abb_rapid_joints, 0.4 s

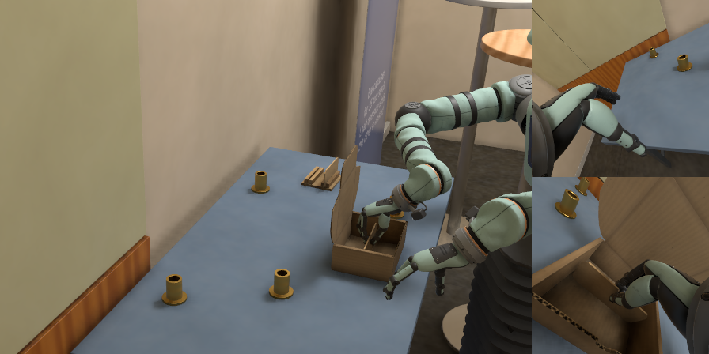R joints 90 13 -79 88 85 -125 157, 496 79 49, 10 0 -100, 93 -36 9, 1, tips 13 33 104, 18 46 106, 3 47 105. L joints 9 123 -20 112 95 -23 57, 481 451 160, 17 -18 -97, -96 -23 -13, 81, tips 13 10 103, 18 -89 104, 3 -90 105. Torso joints 231. Base. Camera 765 1458 832, -2 -91 -42, -100 0 4
T_ROB_R: MoveAbsJ [89.9,13.0,-78.8,88.1,85.2,-124.8,157.0], vmax, fine, tool0;
T_ROB_R: g_MoveTo 0.5;
T_ROB_R: Set_thumb [12.8,33.1,104.4];
T_ROB_R: Set_index [18.0,45.8,105.9];
T_ROB_R: Set_middle [3.4,46.7,105.1];
T_ROB_L: MoveAbsJ [9.4,122.5,-20.2,112.1,94.7,-22.7,57.0], vmax, fine, tool0;
T_ROB_L: g_MoveTo 80.6;
T_ROB_L: Set_thumb [12.8,10.4,103.3];
T_ROB_L: Set_index [17.8,-89.1,104.2];
T_ROB_L: Set_middle [3.5,-89.6,105.2];
Set_torso [230.9];
Set_base [0.0,0.0,0.0];

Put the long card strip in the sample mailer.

T_ROB_R: MoveAbsJ [89.6,12.9,-78.9,87.9,84.6,-124.4,156.8], vmax, fine, tool0;
T_ROB_R: g_MoveTo 0.0;
T_ROB_R: Set_thumb [13.3,33.7,104.4];
T_ROB_R: Set_index [17.9,44.1,105.3];
T_ROB_R: Set_middle [3.5,46.0,104.8];
T_ROB_L: MoveAbsJ [9.4,122.4,-20.1,112.1,94.7,-22.8,57.0], vmax, fine, tool0;
T_ROB_L: Set_thumb [12.7,10.3,103.3];
T_ROB_L: Set_index [17.8,-89.0,104.3];
T_ROB_L: Set_middle [3.5,-89.5,105.3];
Set_base [-0.2,0.0,0.0];
